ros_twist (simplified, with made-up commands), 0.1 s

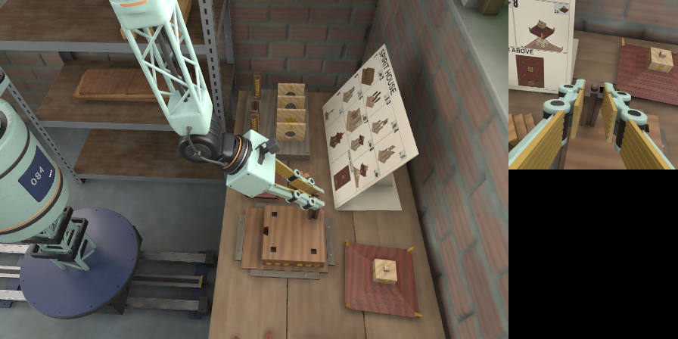R 916 -78 143, 76 0 -65, 0 -100 0, 23. Camera 812 -578 941, -5 59 -81, 100 6 -2

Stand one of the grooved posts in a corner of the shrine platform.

twist: {linear: {x: 0.000, y: -0.001, z: 0.000}, angular: {x: 0.00, y: 0.00, z: 0.00}}
gripper: {position: 0.038}
